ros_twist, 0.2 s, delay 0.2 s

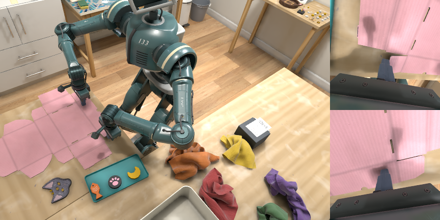R 386 -93 15, 1 -1 -100, 0 -100 1, 0. L 384 174 33, 0 -19 -98, 2 -98 19, 0. Base. Camera 639 759 985, -46 -45 -76, -78 62 10

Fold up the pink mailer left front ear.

right_twist: {linear: {x: 0.000, y: 0.000, z: 0.000}, angular: {x: 0.00, y: 0.00, z: 0.00}}
right_gripper: {position: 0.000}
left_twist: {linear: {x: -0.001, y: -0.053, z: 0.043}, angular: {x: -0.65, y: 0.00, z: -0.01}}
left_gripper: {position: 0.000}
cmd_vel: {linear: {x: 0.000, y: 0.000}, angular: {z: 0.00}}
